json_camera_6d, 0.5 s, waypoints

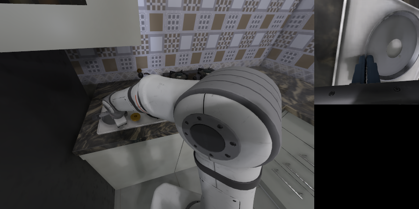R -216 99 599, -23 48 85, -51 -80 32, 2. Camera 479, 0 -77 -64
{"arm": {"position": [-0.216, 0.099, 0.599], "rotation": [-0.831, 0.357, -0.427, -0.509, -0.799, 0.321], "gripper": 0.002}}

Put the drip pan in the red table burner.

{"arm": {"position": [-0.211, 0.056, 0.567], "rotation": [-0.831, 0.356, -0.427, -0.508, -0.800, 0.320], "gripper": 0.000}}
